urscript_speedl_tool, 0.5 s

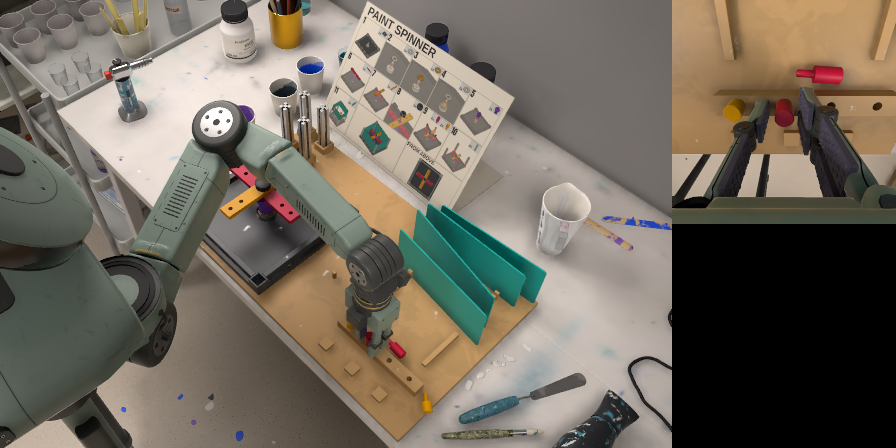R 54 1143 608, 0 100 0, 68 0 -73, 30. Camera 1195, -1 80 61, 100 1 0

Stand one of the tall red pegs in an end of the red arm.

speedl(in_tool([0.000, 0.000, -0.001, 0.00, 0.00, 0.00]), a=5)
rq_move(236)
